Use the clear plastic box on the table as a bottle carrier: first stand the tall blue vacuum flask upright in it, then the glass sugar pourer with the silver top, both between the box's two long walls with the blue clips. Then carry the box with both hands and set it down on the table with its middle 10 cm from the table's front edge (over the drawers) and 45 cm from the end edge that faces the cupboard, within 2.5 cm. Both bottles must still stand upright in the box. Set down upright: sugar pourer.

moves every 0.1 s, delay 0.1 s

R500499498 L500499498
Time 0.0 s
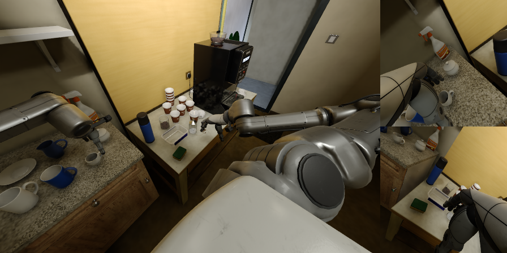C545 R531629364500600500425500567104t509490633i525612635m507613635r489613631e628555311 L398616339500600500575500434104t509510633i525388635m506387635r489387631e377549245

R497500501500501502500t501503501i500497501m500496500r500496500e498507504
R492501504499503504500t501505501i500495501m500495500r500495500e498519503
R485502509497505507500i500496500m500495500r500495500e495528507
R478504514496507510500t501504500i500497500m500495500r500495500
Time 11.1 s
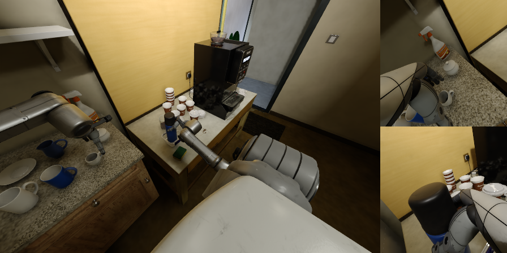C545 R467656410419558510511498599064t511505634i525583635m507587635r489587631e555644309 L398616339500600500575500434104t509510633i525388635m506387635r489387631e377549245

R500504498t499535496
Rt499535495
Rt499535495
R501500499t499535496
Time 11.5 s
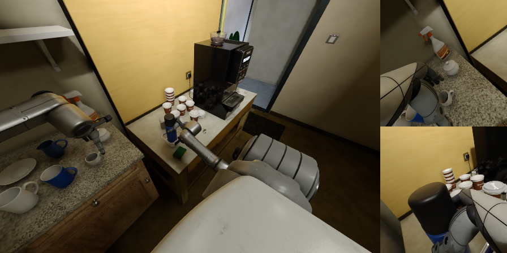C545 R466658411419558510512498599064t511505634i525583635m507587635r489587631e555645308 L398616339500600500575500434104t509510633i525388635m506387635r489387631e377549245

Rt499535496
R501501499t499527498i499488498m500491498r500496500
R501500498t499509500i500496499m500497499r500499500
Rt500499500i500501500m500501500r500501500
R501499499
R501498499i499501500m500501500r500501500
Rt500499500m500501500r500501500
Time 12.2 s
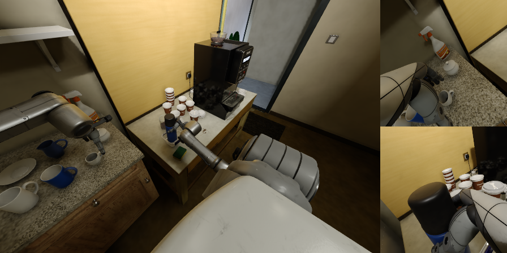C545 R467658411420558510512499599067t511503634i526585635m507589635r489588631e555645308 L398616339500600500575500434104t509510633i525388635m506387635r489387631e377549246

R502497498t500498500i500503500m500503500r500503500
R507493497t499495500i500509500m500508500r500508500
R513488496t499493500i500517500m500511500r500512500
R520481495t499493500i499520499m500512500r500512500e522493503
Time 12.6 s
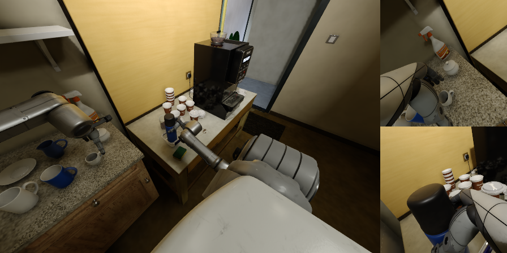C545 R468657410420559510512498599074t510501634i525589635m507593635r489592631e556645308 L398616339500600500575500434104t509510633i525388635m506387635r489387631e377549245

R526477495t499497500i500510500
R531476496500500499500t500501500i500502500
R534477498500501498500i500497500
R537483507499504496500t500502500i500498500
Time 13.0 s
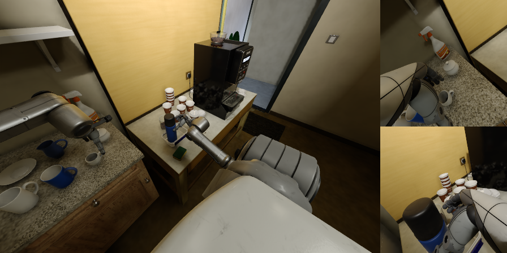C545 R479649409420559511512498599094t509495634i525606635m507604635r489604631e567641308 L398616339500600500575500434104t509510633i525388635m506387635r489387631e377549245

R539492515498506493500t500502500
R540499521497507491500
R540503524497508491500
R539503525497509490500e508488516
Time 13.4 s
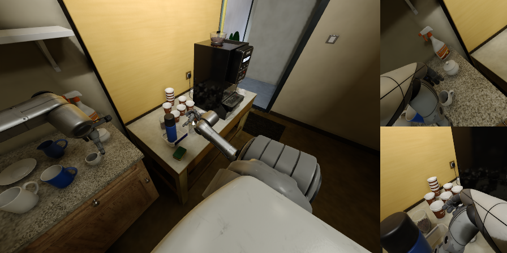C545 R496645415427567515520500598090t510498634i525604635m507604635r489604631e576636311 L398616339500600500575500434104t509510633i525388635m506387635r489387631e377549245

R539503525497510490500e507488517
R538505524497509490500
R535508523498508490500
R524516518499507492500
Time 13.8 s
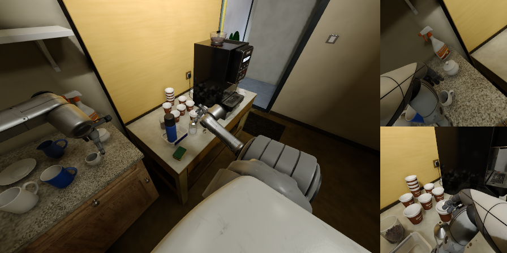C545 R514648427440577520533501594090t510498634i525604635m507604635r489604631e580631318 L398616339500600500575500434104t509510633i525388635m506387635r489387631e377549245

R512524512499505495500
R502523506
R498516501
R498507499
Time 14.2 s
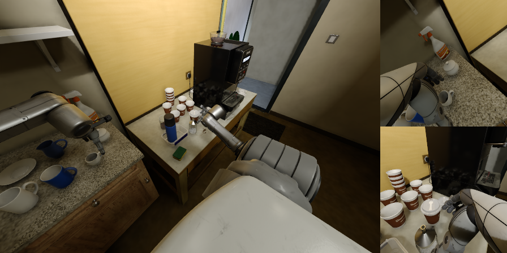C545 R521658433447582523540500592090t510498634i525604635m507604635r489604631e577631320 L398616339500600500575500434104t509510633i525388635m506387635r489387631e377549245

R499501498
hold
hold
R496505501t500501500i500498500m500498500r500499500
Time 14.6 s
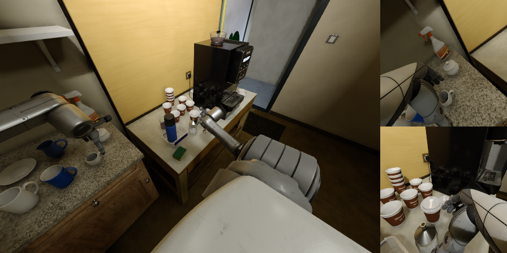C545 R520660434447582523540500592090t510498634i525604635m507604635r489604631e576632319 L398616339500600500575500434104t509510633i525388635m506387635r489387631e377549245

R491513502t500503500m500499500
R485521504t500510501i500494501m500497500
R482527505t499500500i500499500m499500500
R482527506t500499500m500499500
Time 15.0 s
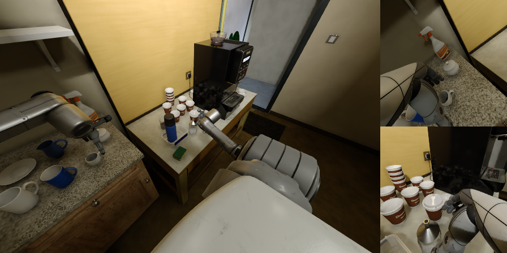C545 R516666435447582523540500592084t511502634i525601636m507603635r489603631e571634320 L398616339500600500575500434104t509510633i525388635m506387635r489387631e377549245

R483526506e477504506
R487520505i500501500
R490514502
R495506500
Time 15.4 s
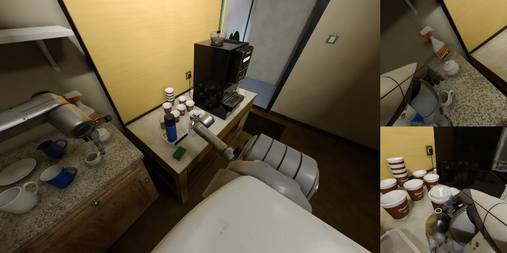C545 R509677438447582523540500592085t510501634i525601635m507602635r489603631e563636322 L398616339500600500575500434104t509510633i525388635m506387635r489387631e377549245

R499500499
hold
hold
Ri500498500m500498500r500499500
Rt501503500i500495500m500495500r500495500
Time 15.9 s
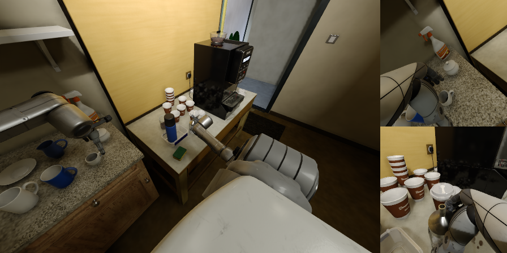C545 R508679439447582523540500592085t510501634i525602635m507602635r489603631e560637322 L398616339500600500575500434104t509510633i525388635m506387635r489387631e377549245

Rt501506500i500492500m500492500r500492500
Rt502509500i500490500m500490500r500490500
Rt502510500i500489500m500489500r500489500
Rt500500499i500489500m500489500r500489500
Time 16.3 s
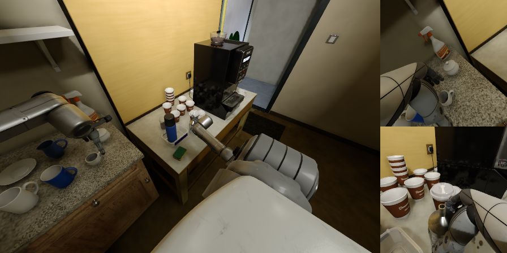C545 R508679438447582523540500592068t511507634i525591635m507592635r489593631e561637322 L398616339500600500575500434104t509510633i525388635m506387635r489387631e377549245

Rt499496500i500489500m500489500r500489500
Rt500506500i500499500m500499500r499495500
Rt502524498i499496499m500500499
Rt504539494i499491498m499498498
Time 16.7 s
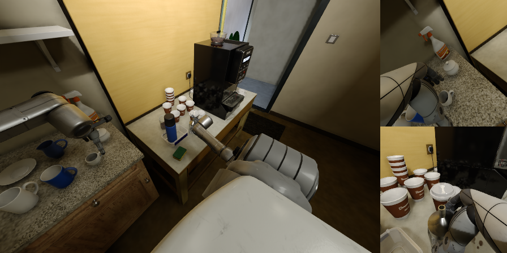C545 R508679439447582523540500592062t511506634i525584636m507586636r489582631e560637322 L398616339500600500575500434104t509510633i525388635m506387635r489387631e377549245

R500497499t503537494i499484497m499491498r500496499
R500491499500499500500t503535493i498478496m500485497r501494499
R500482500500498500500t502534493m500484497r501493499
R500470499500496500500t503535493i498478496
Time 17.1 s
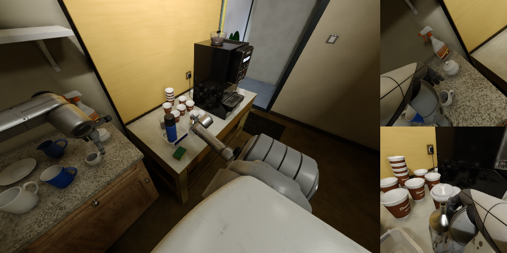C545 R508677438447582522539500592059t512512634i525585635m506589635r488584631e561637322 L398616339500600500575500434104t509510633i525388635m506387635r489387631e377549245

R499461498500495500500t503536493
R495458497500491500500t503536492i498480496m500486497
R488461496500487500500t503536492r500494499
R481473495500484500500t503536492e515480519
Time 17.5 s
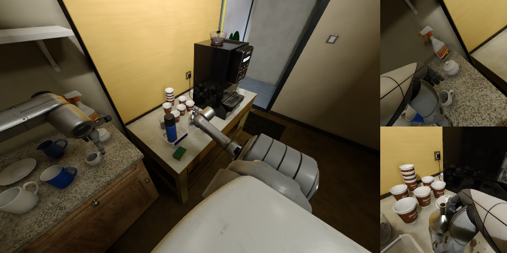C545 R506662438445582517529500596059t512511634i525585635m506588635r489583631e568632326 L398616339500600500575500434104t509510633i525388635m506387635r489387631e377549245

R475487493500483500500t503536492e509482519
R473495492500483500500t503536492e504484518
R472497492500482501500t502536493
R472498492500482501500t502536493
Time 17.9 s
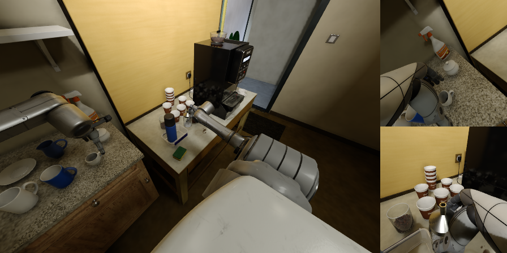C545 R495658435443582503504500600059t512511634i525585635m506588635r488583631e573624333 L398616339500600500575500434104t509510633i525388635m506387635r489387631e377549245

R472498492500483500500t502536493
R472499492500483500500t502537492
R472498492500483501500t502537492
R474498493500484501500t502537492
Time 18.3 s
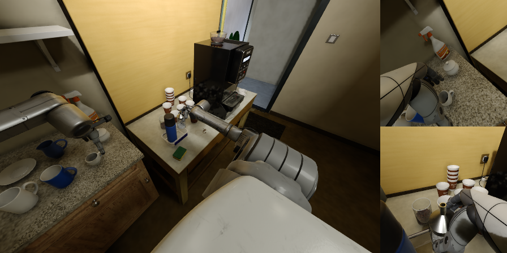C545 R483658431444582488478500598059t512511634i525585635m506588635r488583631e571618340 L398616339500600500575500434104t509510633i525388635m506387635r489387631e377549245

R478497494501486500500t502537492
R484498495501490500500t502537492
R490497496500494500500t502537492
R495497497500497500500t502537492
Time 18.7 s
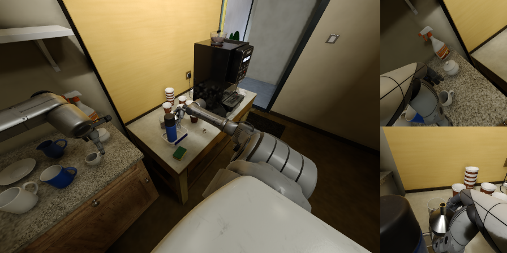C545 R474658429447582478461499592059t512511634i525585635m506588635r488583631e567613346 L398616339500600500575500434104t509510633i525388635m506387635r489387631e377549245

Rt502537492
Rt502537492
Rt502537492
Rt502537492
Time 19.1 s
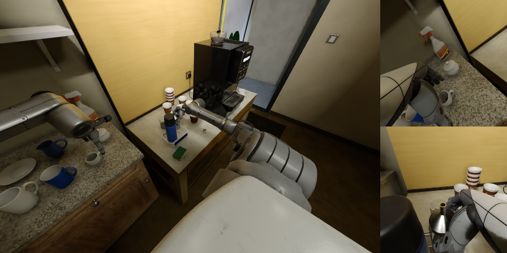C545 R473658429448582477459499591059t512511634i525585635m506588635r488583631e566612347 L398616339500600500575500434104t509510633i525388635m506387635r489387631e377549245

R500499498t502537492
R500505498501500501500t501537492
R500513497503500501500t501537492
R500521497t501537492
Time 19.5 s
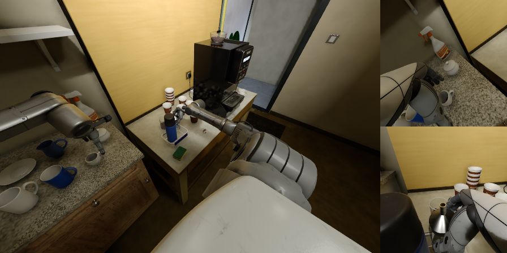C545 R473660429447582478459498591059t512511634i525585635m506588635r488583631e566613347 L398616339500600500575500434104t509510633i525388635m506387635r489387631e377549245

R500526498t501537492
R500526499501500501500t501537492
R500524498t501537492
R500518498t501537492
